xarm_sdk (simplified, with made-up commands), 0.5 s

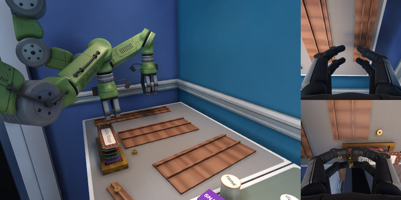R 302 84 103, 4 0 -100, 4 -100 0, 6, tips 18 -13 130, 18 9 129, -18 13 130, -18 -13 130. L 516 259 139, 0 0 -100, -3 100 0, 28, tips 18 22 146, 18 -22 146, -18 -22 146, -18 22 146. Base. Camera 241 -589 386, 30 90 -31, 94 -33 -5
right.set_servo_cartesian([301.6, 84.1, 103.3, 179.8, -2.5, 2.2])
right.set_gripper_position(40)
right.move_thumb(18.4, -12.7, 129.6)
right.move_index(18.4, 9.2, 128.9)
right.move_middle(-18.4, 13.2, 130.2)
right.move_ring(-18.4, -13.5, 130.0)
left.set_servo_cartesian([516.4, 258.8, 139.5, 179.9, -0.1, -178.2])
left.set_gripper_position(188)
left.move_thumb(18.4, 22.0, 146.5)
left.move_index(18.4, -21.8, 146.5)
left.move_middle(-18.4, -21.9, 146.4)
left.move_ring(-18.4, 21.8, 146.5)
base.move(0.0, 0.0, 0.0)

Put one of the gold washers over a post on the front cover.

right.set_servo_cartesian([302.0, 88.6, 91.2, 180.1, -2.5, 2.3])
right.set_gripper_position(42)
right.move_thumb(18.4, -12.6, 129.6)
right.move_index(18.4, 9.2, 128.5)
right.move_middle(-18.4, 11.0, 129.2)
right.move_ring(-18.4, -10.6, 128.8)
left.set_servo_cartesian([516.4, 258.6, 139.5, 179.9, -0.1, -178.2])
left.set_gripper_position(190)
left.move_thumb(18.4, 21.6, 146.4)
left.move_index(18.4, -21.5, 146.3)
left.move_middle(-18.4, -21.5, 146.3)
left.move_ring(-18.4, 21.7, 146.4)
